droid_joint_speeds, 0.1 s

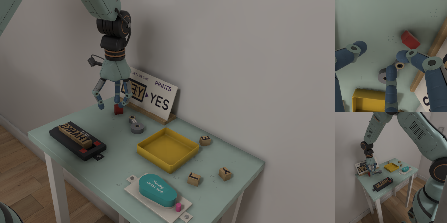R joints -9 33 98 -2 41 36, 498 75 69, 0 -1 -100, 90 -44 1, 40, tips 0 -49 146, 15 9 147, -15 9 147. Torso joints 272. Base. Camera -147 -479 550, 75 42 -52, 53 -85 7

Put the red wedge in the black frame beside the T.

[-0.01, 0.28, -0.52, 0.01, 0.28, 0.29, 0.72, 0.000, 0.000, 0.000, 0.000, 0.000, 0.000, 0.000, 0.000, 0.000, 0.000, 0.000, 0.000, 0.00]
